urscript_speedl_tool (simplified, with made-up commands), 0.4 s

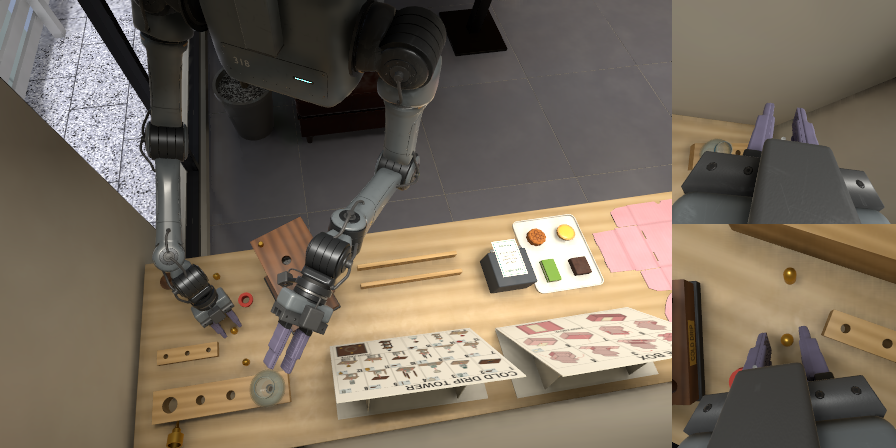R -297 1106 198, 31 87 -39, -78 0 -62, 38. L -98 717 68, -42 28 -87, -76 -63 16, 26. Base. Camera 1164, 0 90 43, 100 0 0

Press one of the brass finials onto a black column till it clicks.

right: speedl(in_tool([-0.016, 0.002, 0.034, 0.00, 0.00, 0.00]), a=5)
right: rq_move(153)
left: speedl(in_tool([0.000, 0.000, 0.000, 0.00, 0.00, 0.00]), a=5)
left: rq_move(185)
set_base([0.000, 0.000, 0.000])
